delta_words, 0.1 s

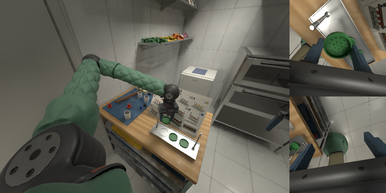R 565 341 219, 0 100 0, 74 0 -67, 110. L 138 483 437, 0 100 0, 100 0 7, 59. Base. Head 42 34. Camera 1540, 0 57 82, 100 1 0

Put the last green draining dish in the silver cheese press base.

R left 1 up 1 tipaway 0 L left 2 down 50 tipaway 0 close 3
